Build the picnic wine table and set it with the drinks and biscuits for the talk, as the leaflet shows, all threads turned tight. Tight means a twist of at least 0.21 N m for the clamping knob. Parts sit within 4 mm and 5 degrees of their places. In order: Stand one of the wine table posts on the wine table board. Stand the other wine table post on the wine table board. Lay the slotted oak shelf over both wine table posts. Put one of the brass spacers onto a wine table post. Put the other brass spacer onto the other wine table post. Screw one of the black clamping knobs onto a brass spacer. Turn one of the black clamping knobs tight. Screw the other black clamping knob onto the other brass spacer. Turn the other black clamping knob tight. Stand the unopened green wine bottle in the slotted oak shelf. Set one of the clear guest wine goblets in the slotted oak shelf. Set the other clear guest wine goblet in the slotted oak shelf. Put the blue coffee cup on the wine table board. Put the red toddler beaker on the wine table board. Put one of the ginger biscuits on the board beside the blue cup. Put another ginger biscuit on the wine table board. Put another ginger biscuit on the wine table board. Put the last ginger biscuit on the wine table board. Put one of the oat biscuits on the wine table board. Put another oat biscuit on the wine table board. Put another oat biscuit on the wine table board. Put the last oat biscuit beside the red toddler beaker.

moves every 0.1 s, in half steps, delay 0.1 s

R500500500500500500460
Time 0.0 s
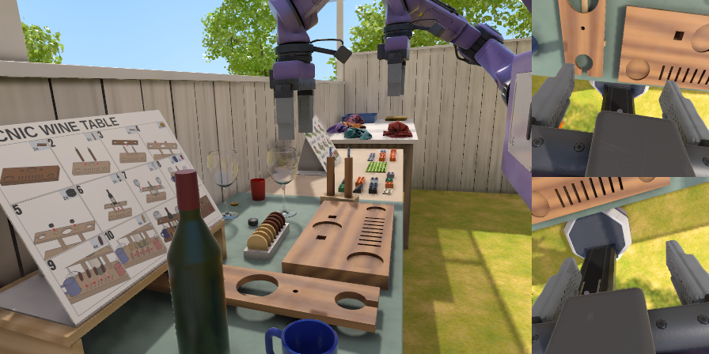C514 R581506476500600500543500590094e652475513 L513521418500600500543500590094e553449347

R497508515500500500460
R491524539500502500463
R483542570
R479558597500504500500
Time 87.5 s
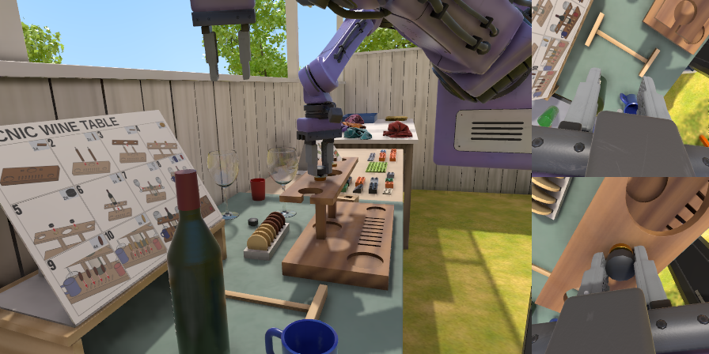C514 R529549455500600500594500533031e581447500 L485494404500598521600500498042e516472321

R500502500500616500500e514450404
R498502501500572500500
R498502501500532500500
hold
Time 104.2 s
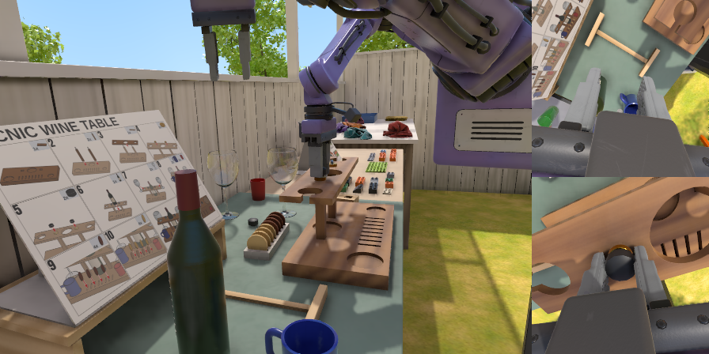C514 R529550454500600500569500572031e581447499 L485494404500598521600500498042e516472321

R500502500500638500500
R500502500500636500500e511464435
R498502501500636500500
R498502501500636500500e511472431
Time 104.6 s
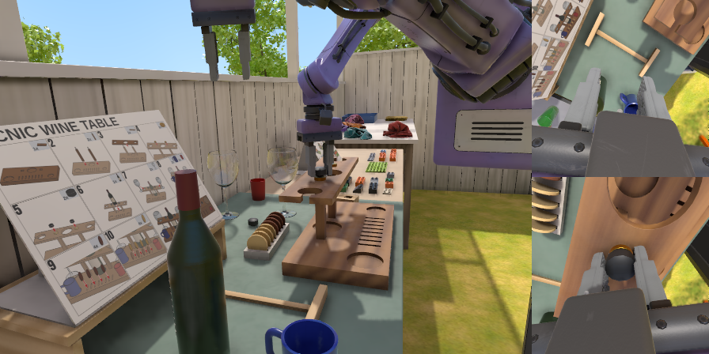C514 R529550455500600500599500511031e582442491 L485494403500598521600500498042e516472321

R498502501500614500500
R500502500501572502500
hold
hold
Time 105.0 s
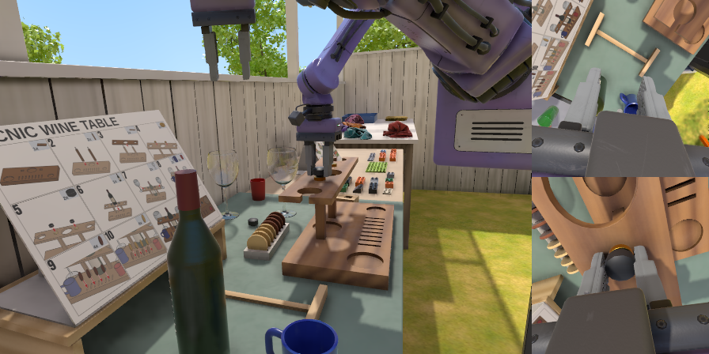C514 R529550455500600500583500444031e584437481 L485494403500598521600500498042e516473321

hold
hold
R500500500500500500500
hold
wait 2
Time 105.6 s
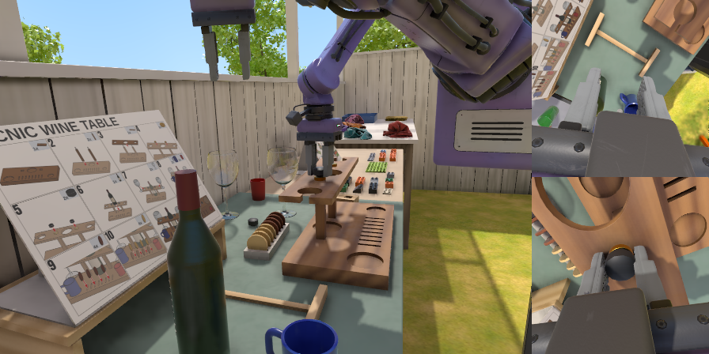C514 R529550455500600500582500442031e584437480 L485494403500598521600500498042e516473321

R500500500500498500513
hold
hold
R500500500500500500500
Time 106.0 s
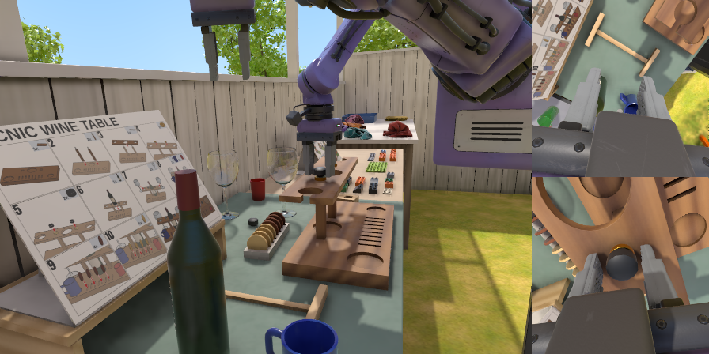C514 R529550455500600500582500443044e584437480 L485494404500598521600500498042e516473321

R500500500500498500500
R500500500500462500500
R500502500500416500500
R500502500500380500500e488524563
R500502500501364502500
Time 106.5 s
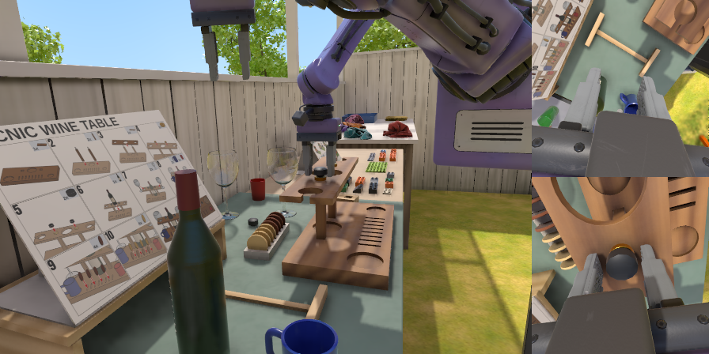C514 R529550454500600500594500467044e584438483 L485494403500598521600500498042e516473321

R498500501501360502500e489538576
R500500500501358502500
R501500502500360500500e490548574
R501500502500360500500
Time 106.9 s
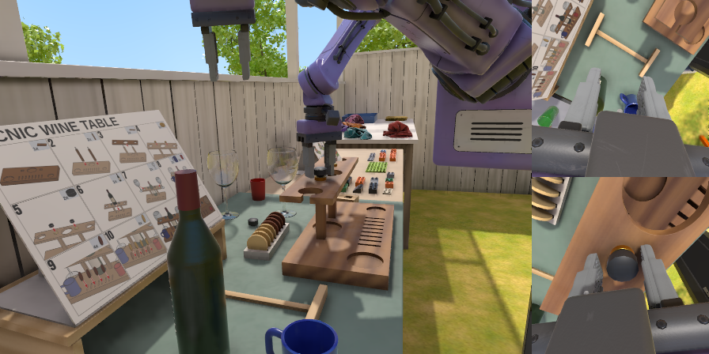C514 R529550454499600500584500555044e581446498 L485494404500598521600500498042e516473321

R501500502500360500500e489554565
R500500500500358500500
R500500500500358500500e491558555
R500500500500360500500
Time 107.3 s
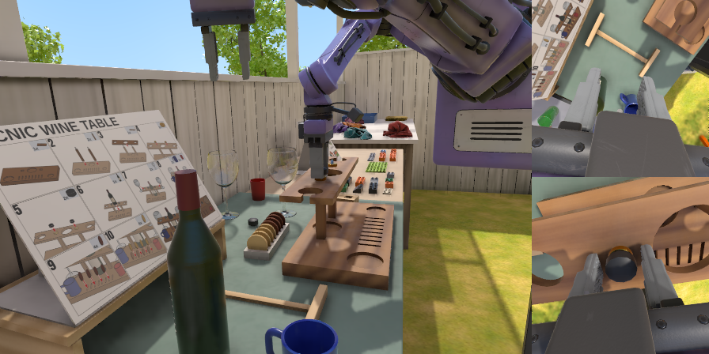C514 R529550455500600500517500599044e580455508 L485494404500598521600500498042e516472321

R500500500500360500500e494558544
R500500500501360502500
R500500500501358502500e497558536
R500500500501358502500
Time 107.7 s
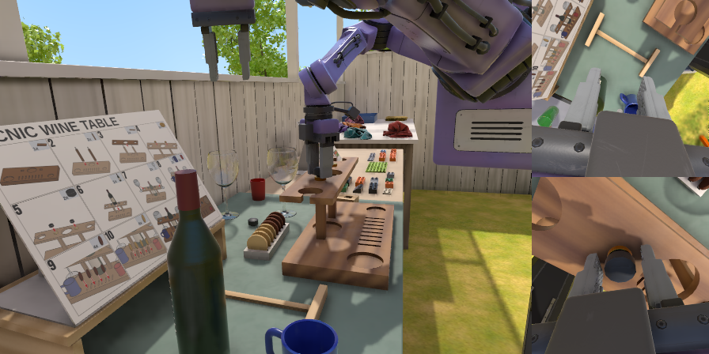C514 R529550455500600500439500580044e579464515 L485494404500598521600500498042e516472321

R500500500500358500500e498558530
R500500500500358500500e497556524
R500500500500360500500e499556523
R500500500501360502500e499554519
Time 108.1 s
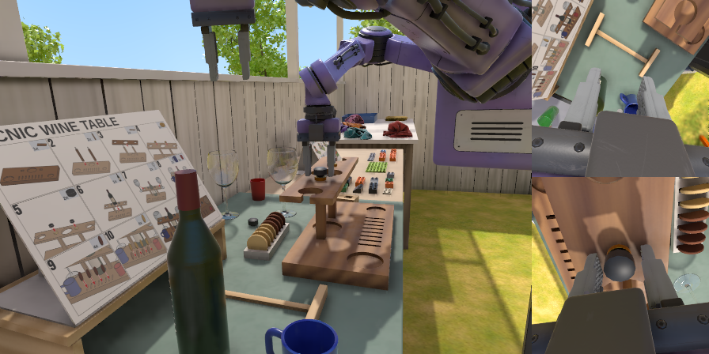C514 R529550455500600500400500509044e578473519 L485494404500598521600500498042e516473321

R500500500501360502500e500554518
R500500500501358502500
R500500500500358500500e499554512
R500498500500358500500
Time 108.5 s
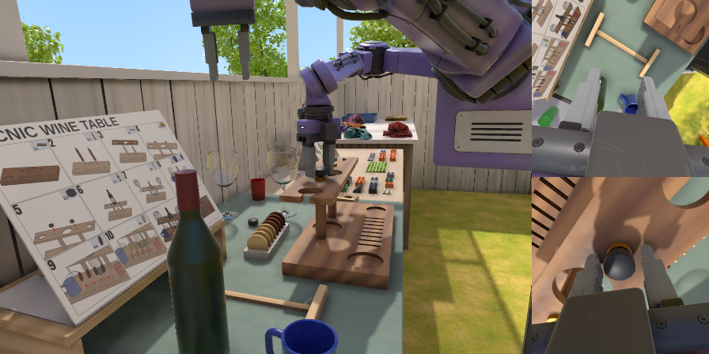C514 R529550454499600500419499442044e578480521 L485494404500598521600500498042e516473321

R500500500500358500500e498554505
R501500502501358502500
R501500502501358502500e504554503
R500500500500362500500
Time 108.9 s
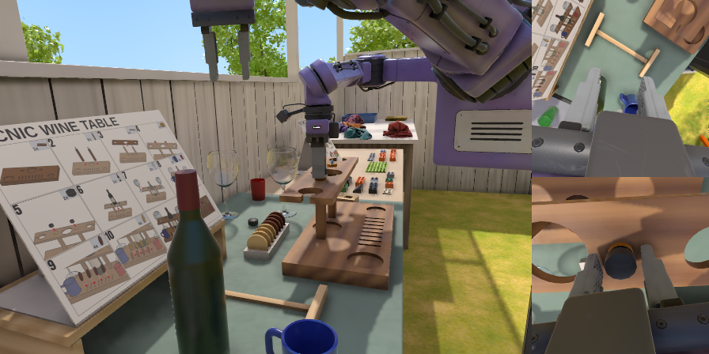C514 R529550455500600500498500400044e578491523 L485494404500598521600500498042e516473321

R500500500500396500500e499540498
R500500500500440500500
hold
hold
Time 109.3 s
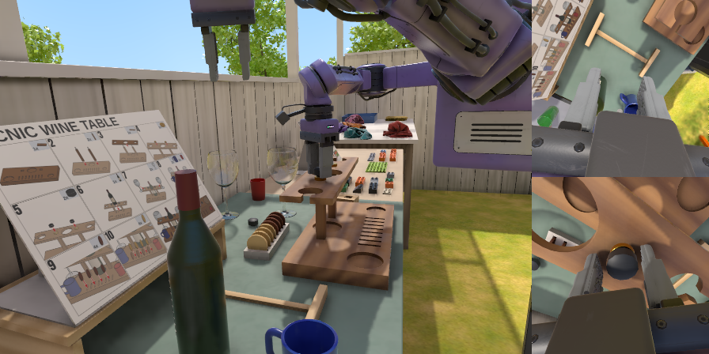C514 R529550455500600500543500410044e579496523 L485494404500598521600500498042e516473321

hold
hold
R500500500500500500460
R500500500500500500460
R500500500500500500464
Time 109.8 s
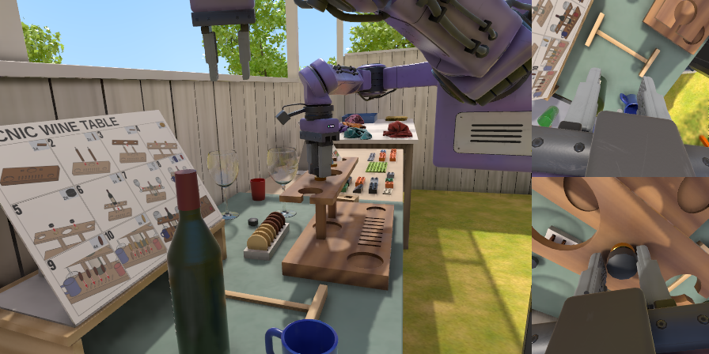C514 R529550455500600500543500410031e579496523 L485494404500598521600500498042e516473321

hold
R500502500500518500500
R502502499500560500500e501480502
R502504499500602500500e500468500
R503504501500628500500
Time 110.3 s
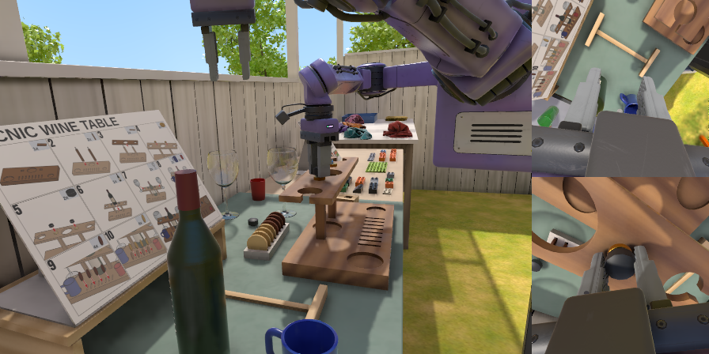C514 R529550455500600500526500404031e578493523 L485494404500598521600500498042e516473321

R501504502500638500500e498458496
R501504502500640500500
R500504500499642498500e499456494
R502504499498642501500
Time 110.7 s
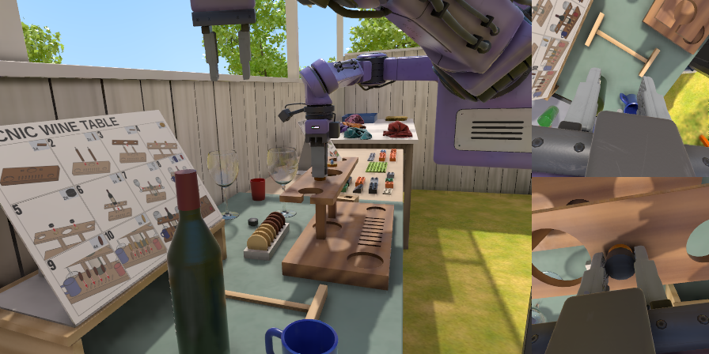C514 R529550455500600501450500413031e578485522 L485494404500598521600500498042e516472321

R502504499498642501500e502452490
R502504499498642501500
R502502499500642500500e501452486
R501502497500642500500
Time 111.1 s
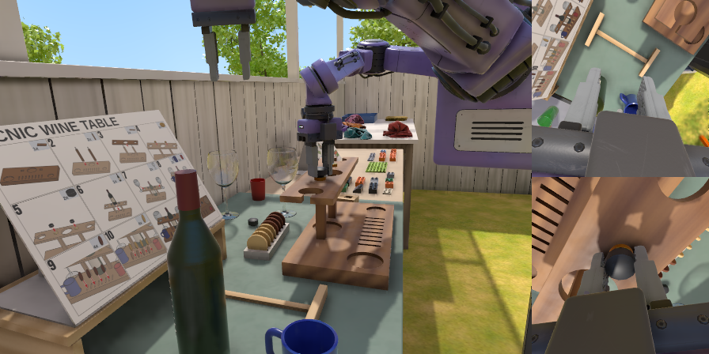C514 R529550455500600500403500478031e579476520 L485494404500598521600500498042e516473321

R499504498500640500500e500450479
R499504498500640500500
R499504498500640500500e502448474
R499504498500642500500
